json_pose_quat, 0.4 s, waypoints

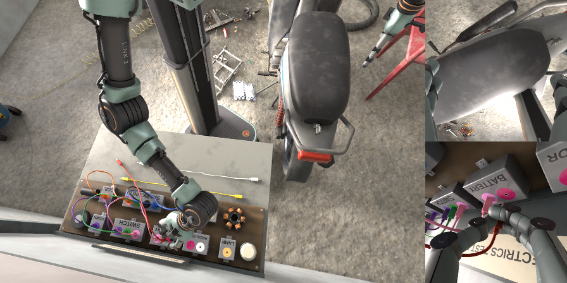R 330 -590 90, -27 -59 -76, 96 -9 -27, 0, tips 0 -7 145, 12 0 144, -12 13 147. L 502 326 221, 0 0 -100, 0 -100 0, 126, tips 0 75 145, 12 -74 147, -12 -74 147. Base. Camera 501 -447 844, -32 24 -91, 76 64 -10
{"right": {"position": [0.330, -0.590, 0.090], "rotation": [0.121, 0.665, 0.662, -0.325], "gripper": 0.000, "thumb": [0.000, -0.007, 0.145], "index": [0.012, 0.000, 0.144], "middle": [-0.012, 0.013, 0.147]}, "left": {"position": [0.502, 0.326, 0.221], "rotation": [0.000, 1.000, 0.000, -0.001], "gripper": 0.126, "thumb": [0.000, 0.075, 0.145], "index": [0.012, -0.074, 0.147], "middle": [-0.012, -0.074, 0.147]}, "base": [0.000, 0.000, 0.000]}

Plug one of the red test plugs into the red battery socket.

{"right": {"position": [0.330, -0.591, 0.088], "rotation": [0.121, 0.665, 0.662, -0.324], "thumb": [0.000, 0.002, 0.140], "index": [0.012, -0.003, 0.142], "middle": [-0.012, -0.003, 0.140]}}
